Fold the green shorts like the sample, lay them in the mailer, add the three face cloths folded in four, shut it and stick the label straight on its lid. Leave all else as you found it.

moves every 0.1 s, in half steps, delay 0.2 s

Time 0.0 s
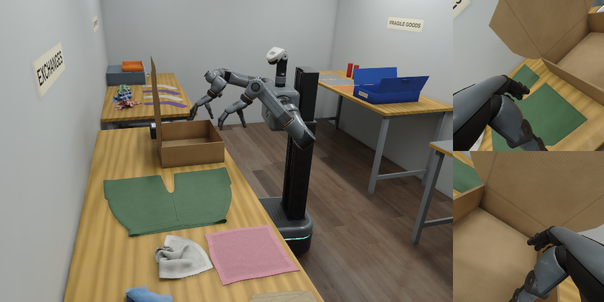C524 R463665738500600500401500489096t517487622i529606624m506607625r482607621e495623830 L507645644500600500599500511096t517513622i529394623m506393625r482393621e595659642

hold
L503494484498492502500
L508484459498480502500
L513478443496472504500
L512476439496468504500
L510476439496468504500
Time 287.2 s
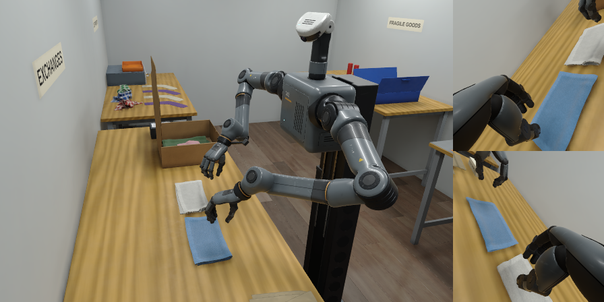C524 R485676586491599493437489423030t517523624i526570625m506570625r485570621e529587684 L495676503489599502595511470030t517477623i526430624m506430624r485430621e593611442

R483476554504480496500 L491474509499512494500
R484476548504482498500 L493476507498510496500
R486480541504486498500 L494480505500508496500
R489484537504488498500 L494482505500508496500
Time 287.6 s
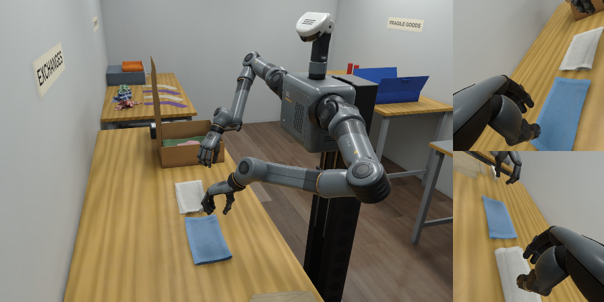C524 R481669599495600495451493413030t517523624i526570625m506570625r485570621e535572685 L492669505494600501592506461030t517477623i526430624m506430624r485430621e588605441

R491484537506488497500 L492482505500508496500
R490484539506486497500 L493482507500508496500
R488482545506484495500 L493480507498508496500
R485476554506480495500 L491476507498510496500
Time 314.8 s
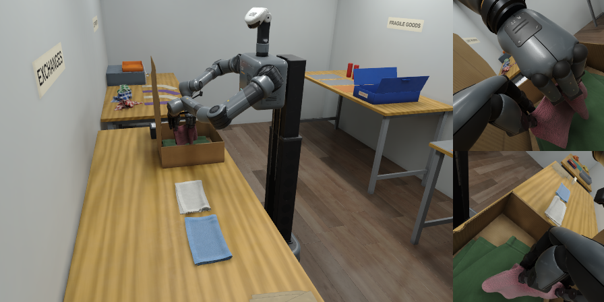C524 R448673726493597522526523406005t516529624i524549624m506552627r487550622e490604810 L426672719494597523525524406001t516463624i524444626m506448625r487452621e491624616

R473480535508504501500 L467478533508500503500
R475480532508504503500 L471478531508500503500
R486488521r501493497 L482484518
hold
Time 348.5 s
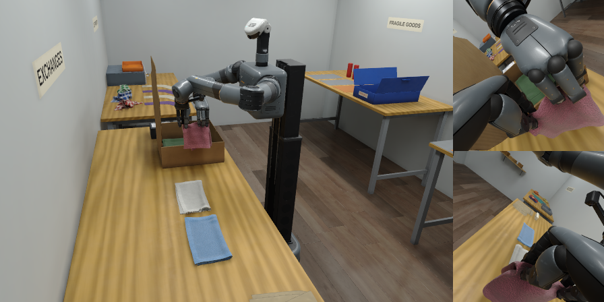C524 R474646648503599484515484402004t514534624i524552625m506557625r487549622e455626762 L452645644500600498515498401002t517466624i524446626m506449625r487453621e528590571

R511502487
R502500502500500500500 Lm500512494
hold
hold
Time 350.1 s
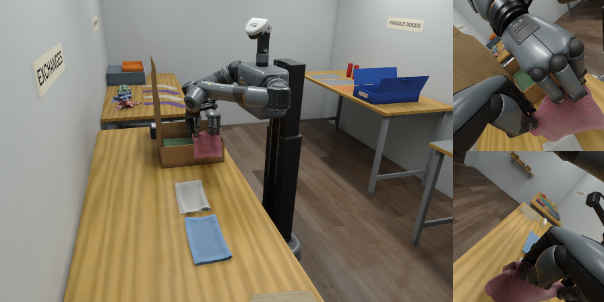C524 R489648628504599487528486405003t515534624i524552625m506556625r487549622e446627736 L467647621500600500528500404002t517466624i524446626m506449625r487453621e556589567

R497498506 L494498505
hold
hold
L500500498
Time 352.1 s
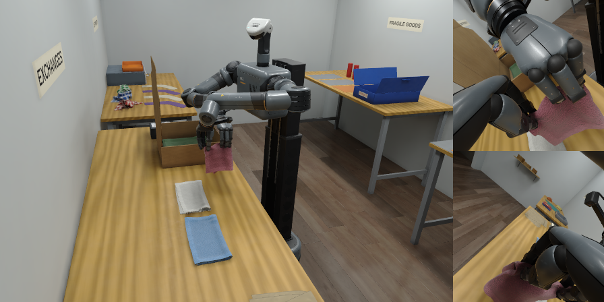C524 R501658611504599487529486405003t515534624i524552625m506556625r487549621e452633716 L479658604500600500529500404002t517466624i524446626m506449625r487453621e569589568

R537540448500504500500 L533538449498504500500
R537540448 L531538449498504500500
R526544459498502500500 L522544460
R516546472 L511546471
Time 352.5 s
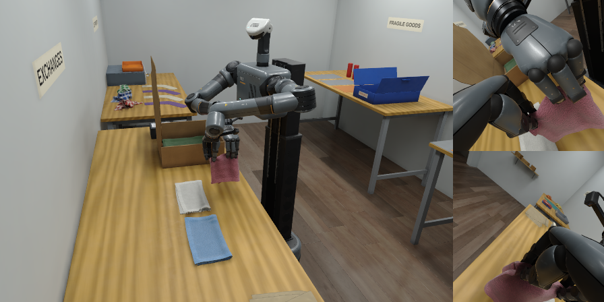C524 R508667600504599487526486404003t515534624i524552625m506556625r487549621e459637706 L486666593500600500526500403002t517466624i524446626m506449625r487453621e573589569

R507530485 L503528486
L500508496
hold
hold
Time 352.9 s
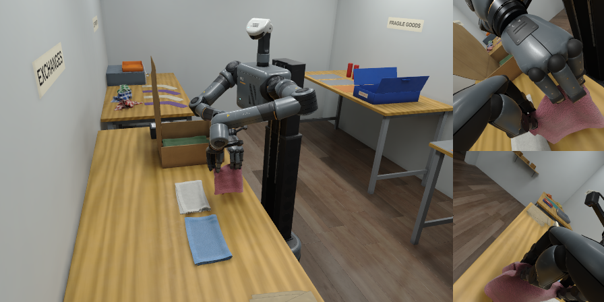C524 R511674594504599486525486404003t515534624i524552625m506556625r487549621e462639703 L489674588500600500525500403002t517466624i524446626m506449625r487453621e573592568

hold
R502500500
hold
hold
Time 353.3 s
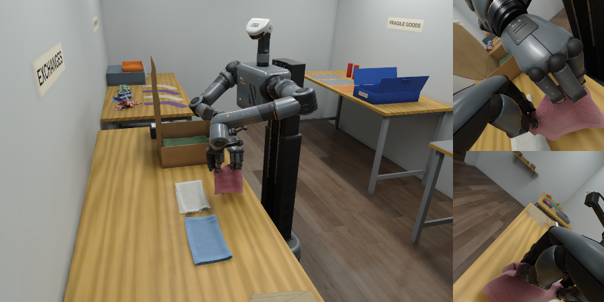C524 R511674594504599486525485404003t515534624i524552625m506556625r487549621e462639703 L489674588500600500525500403002t517466624i524446626m506449625r487453621e573592568

hold
hold
hold
hold
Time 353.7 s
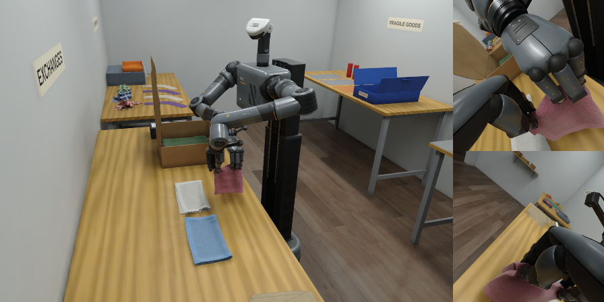C524 R511674594504599486525485404003t515534624i524552625m506556625r487549621e462639703 L489674588500600500525500403002t517466624i524446626m506449625r487453621e573592568

hold
hold
hold
hold
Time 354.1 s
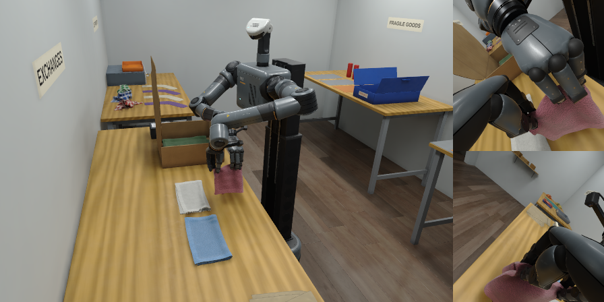C524 R511674594504599486525485404003t515534624i524552625m506556625r487549621e462639703 L489674588500600500525500403002t517466624i524446626m506449625r487453621e573592568

hold
hold
hold
R500500502
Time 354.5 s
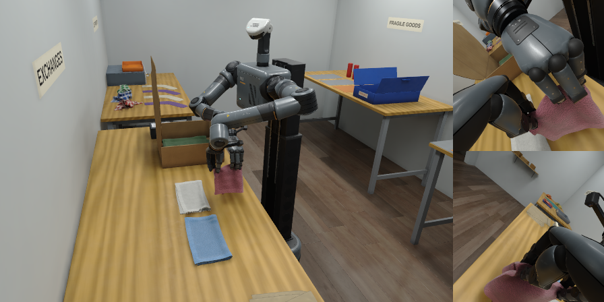C524 R511674594504599486525485404003t515534624i524552625m506556625r487549621e462639703 L489674588500600500525500403002t517466624i524446626m506449625r487453621e573592568

hold
hold
hold
hold
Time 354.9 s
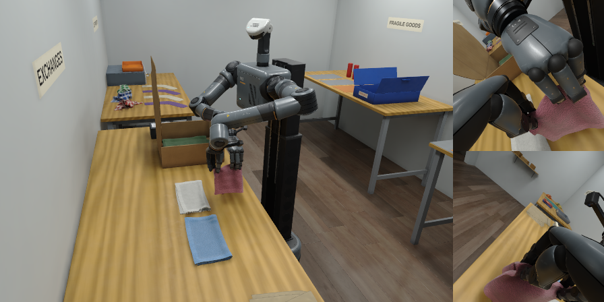C524 R511674594504599486525485404003t515534624i524552625m506556625r487549621e462639703 L489674588500600500525500403002t517466624i524446626m506449625r487453621e573592568

hold
hold
hold
R501516508 L497514506e492500499
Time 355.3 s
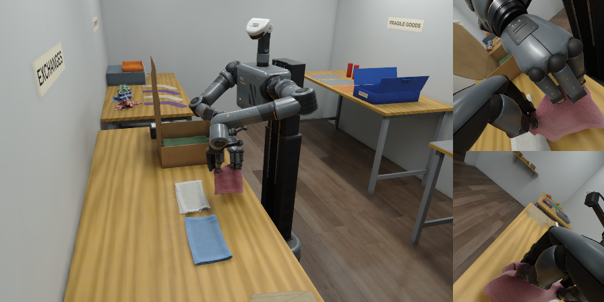C524 R511674594504599486525485404003t515534624i524552625m506556625r487549621e462639703 L489674588500600500525500403002t517466624i524446626m506449625r487453621e573592568

R499532516 L495530514
R496530522 L492528521
R495522529 L490520527
R495518531 L491516529
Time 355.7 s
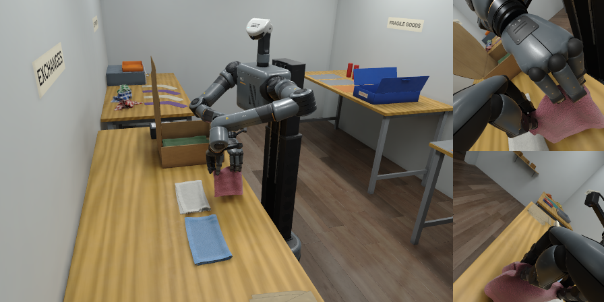C524 R511679597504599486525486404003t515534624i524552625m506556625r487549621e462641706 L488679590500600500525500403002t517466624i524446626m506449625r487453621e571593568

R495516533 L491516531
R495518533 L491518531
R495520531 L491518531
R495526535e491506533 L489524533
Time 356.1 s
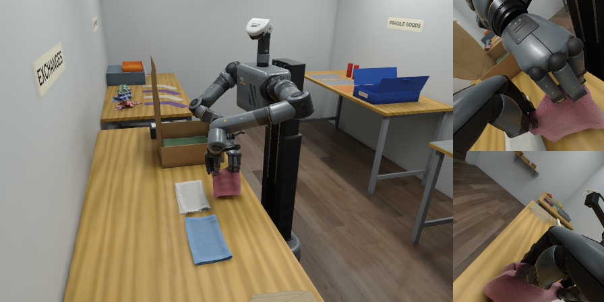C524 R509683603504599486525485404003t515534624i524552625m506556625r487549621e461644713 L487683597500600500525500403002t517466624i524446626m506449625r487453621e569596567

R492534541 L489532537
R492538543 L488538541
R492540543 L488538541500500500500
R490538541 L488536541
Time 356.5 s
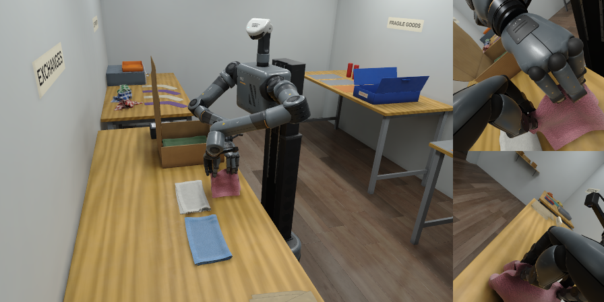C524 R507690611504599486525485404003t515534624i524552625m506556625r487549621e459646721 L485690605500600500525500403002t517466624i524446626m506449625r487453621e565601567

R490538541 L488536539
R492538541 L489536537
R494538539 L489534537
R494536539 L489534537e472524505
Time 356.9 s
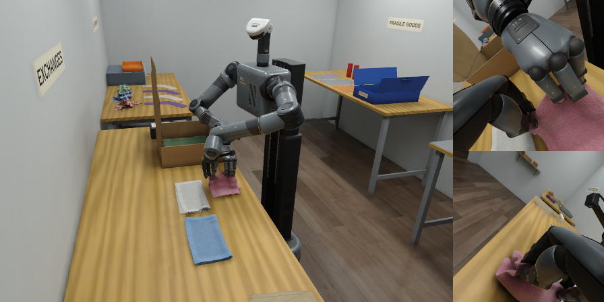C524 R504698620504599486525485404003t515534624i524552625m506556625r487549621e460649731 L482698614500600500525500403002t517466624i524446626m506449625r487453621e560607567

R492536539 L489534535e472520505
R491536537 L487534533
R493534535 L489532533
R496522524 L494518521
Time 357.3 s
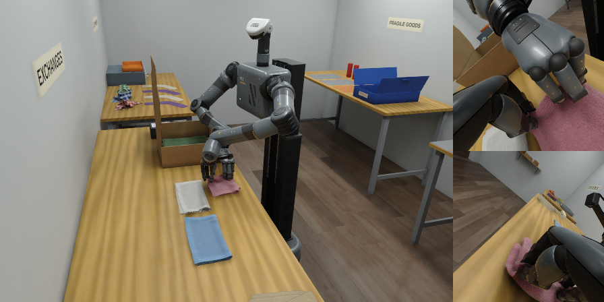C524 R502706628503599486525485404003t515534624i524552625m506556625r487549621e461651739 L480705622500600500525500403002t517466624i524446626m506449625r487453621e554612568

hold
hold
hold
L500500498
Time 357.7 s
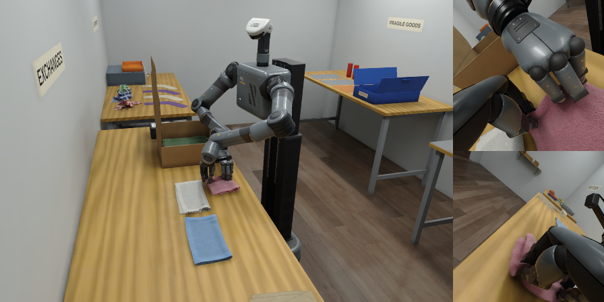C524 R502708631504599486525485404003t515534624i524552625m506556625r487549622e461651742 L479708625500600500525500403002t517466624i524446626m506449625r487453621e553615569

L500500500i498525488m500511494r500499500
R501506506t505526489i499485493m500494496r500500499 L498502502t503473488i499516493m500505496r499494500
R501506508t503506497i500503499m500505499r499510500 L498502504t501493496i500499498m500492499r499488500
R499506508t502492500i501514500m500511499r499514500 L498500504t500508500i501487500m500482501r499485500
Rt502489500i502516499m500511500r498517500 Lt500511500i501488499m500484500r498483500
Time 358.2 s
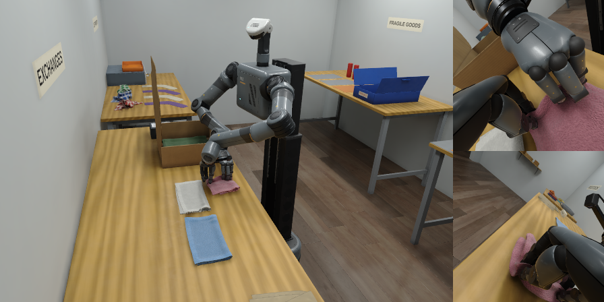C524 R502708631504599486525485404005t515534624i524553626m506558625r487551622e461651743 L479708625500600500525500403003t517466624i524445626m506448625r487449621e552615569

Rt502489500i501515498m500510500r499512499 Lt500512501i501486499m500489500r499489500
R500502500i501511498r499506499 Lt500506500i501494499m500497499
Rt500499500i501507499m500504500 Lt500501500i500498500
Lm500501500
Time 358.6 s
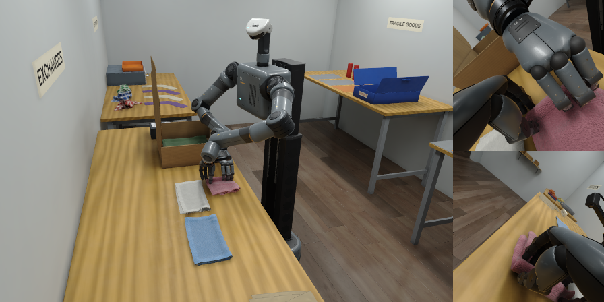C524 R502709632504599486525486404029t517524623i526569624m506570624r485569621e461651744 L479708626500600500525500403029t517476624i526431625m506430625r485432621e552615569

Ri500502501m500501500 Li500501500
Rt500501500i500500501m500499500
Ri500499501
R500500500i500498501m500498501
R499490508i500498501m500498501 L499490508
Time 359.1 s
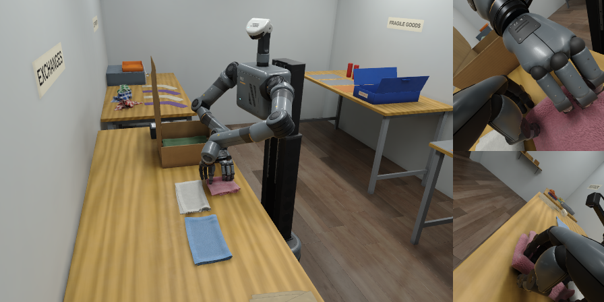C524 R502709632504599486525486404032t517524623i526573624m506572624r485570621e461651743 L479708625500600500525500403028t517476624i526431625m506431624r485431621e552615569

R496476516i500498501m500498501 L496476516
R497458512i500498500m500498500 L495458513
R500446502i500498500 L498446500
R501442494 L501442490
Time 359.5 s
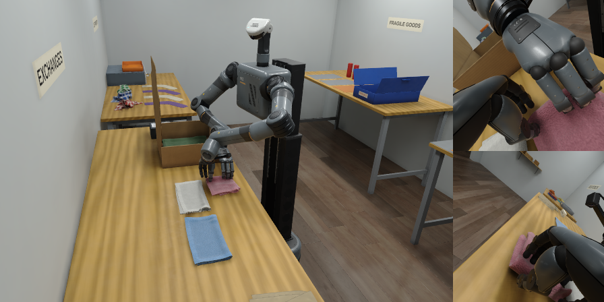C524 R501704634503599486525486404029t517524623i526571625m506570625r485570621e459649746 L478703628500600500525500403028t517476624i526431625m506431624r485431621e552613569

R503442490i500499500 L503444484
R508450477 L505452465
R515462462 L509462445
R516468452e493490442 L510470435
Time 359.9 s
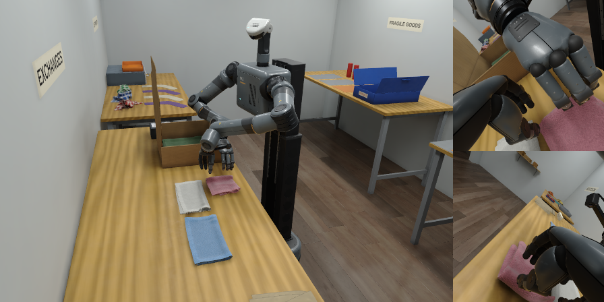C524 R502691631504599486525486404029t517524623i526569625m506569625r485570621e456645742 L479691623500600500525500403028t517476624i526431625m506431624r485431621e557606567

R516470452e495488442 L510472431
R516468452e501492446 L510470433
R514470457 L510470437
R510480475500500500500 L506480461
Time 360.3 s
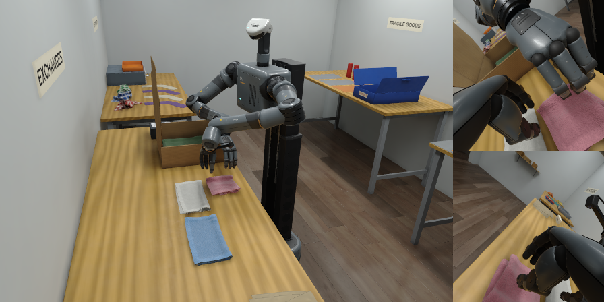C524 R505684621504599486525486404029t517524623i526569625m506569625r485570621e455643730 L481684608500600500525500403028t517476624i526431625m506431624r485431621e563600567

R503492492
L500500500
hold
R500504500500500500500 L500504500
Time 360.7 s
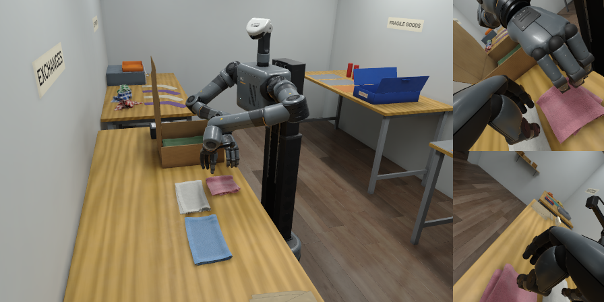C524 R506682617504599487525486404029t517524623i526569625m506569625r485570621e455642725 L482682603500600500525500403028t517476624i526431625m506431624r485431621e565598567

R503526490508500503500 L504524500504500502500
R504552480519500506500 L510546499510500503500
R505566471523500506500 L514556497512500503500e498522500
R507568469523500506500 L514558497512500503500
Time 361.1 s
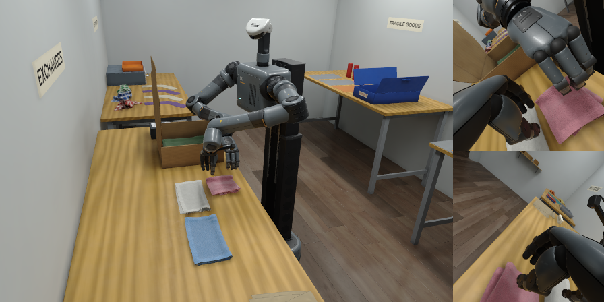C524 R507688616502600493525493403029t517524623i526569625m506569625r485570621e457642721 L483687603499600504525504403028t517476624i526431625m506431624r485431621e565601567

R506568473523500506500 L512558499513500505500
R504564476523500508500 L512558501513500505500
R505548486 L510552499510500503500
R501528494504500502500 L508546499506500501500
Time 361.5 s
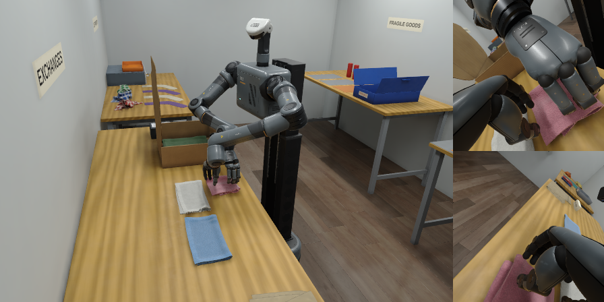C524 R508703610497599512525512404029t517524623i526569625m506569625r485570621e463642707 L485700603496599513525514404028t517476624i526431625m506431624r485431621e564608567

R498520500 L502536502
R498518502 L500526502500500500500
R500516502 L500516502
R500514500 L500510500
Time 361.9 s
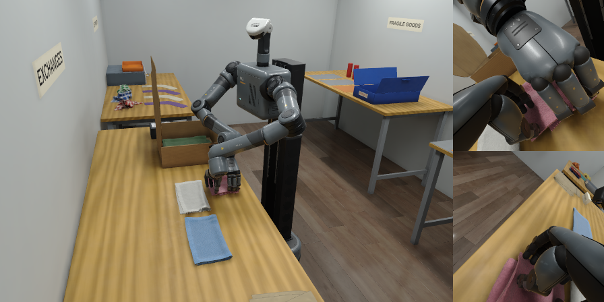C524 R508708609497599514525514404028t517524623i526569625m506569625r485570621e465643706 L486708603496599517525517405028t517476624i526431625m506431624r485431621e563614568

R500512500 L500510500
R500514502t499500500m500501500 L500510500
R500514502r500500501 L500508498
Ri500502500
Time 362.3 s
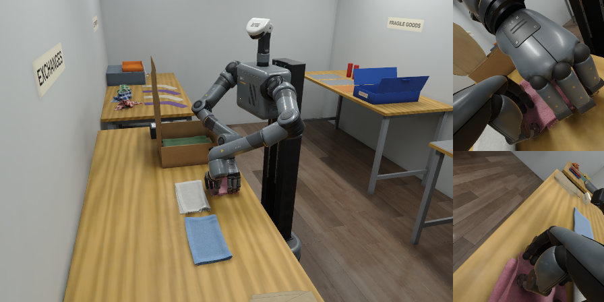C524 R508710609496599513525514404027t517524623i525568624m506567624r485569620e465644706 L486710604496599516525517405028t517475623i526431625m506431624r485431621e562615569

Rt500501501m500503501
Ri500503501
Rt500502500i500501501m500500501r500497500 Lt500499500i500502500m500502500r500503500
R498512504500500500500t500506500i500497501m500497501r501494500 L500506502t500496500i500505500m500505500r500505500
R497512508t500506500i500496500 L498506504498500500500r500505500
R497510510500500498500t500506500i500495500m500496501r501494500 L498506504t500496500i500505500m500505500r500505500
